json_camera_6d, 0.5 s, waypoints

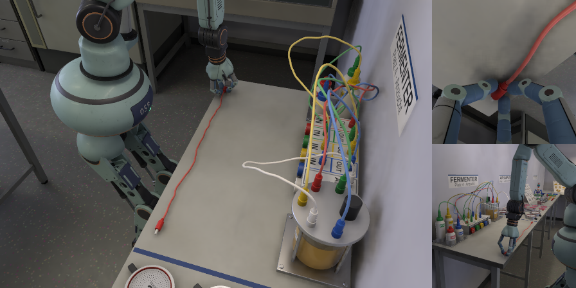R 27 -205 1290, 15 55 83, -97 -8 22, 17, tips 0 -18 146, 11 7 143, -16 9 147. Base. Camera 756, -1 -72 -69
{"arm": {"position": [0.027, -0.205, 1.290], "rotation": [-0.185, 0.835, -0.519, -0.972, -0.077, 0.222], "gripper": 0.017, "thumb": [0.000, -0.018, 0.146], "index": [0.011, 0.007, 0.143], "middle": [-0.016, 0.009, 0.147]}, "base": [0.000, 0.000, 0.000]}

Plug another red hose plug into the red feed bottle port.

{"arm": {"position": [0.028, -0.198, 1.298], "rotation": [-0.186, 0.835, -0.518, -0.973, -0.081, 0.218], "gripper": 0.018, "thumb": [0.000, -0.018, 0.146], "index": [0.015, 0.009, 0.145], "middle": [-0.010, 0.007, 0.145]}, "base": [0.000, 0.000, 0.000]}
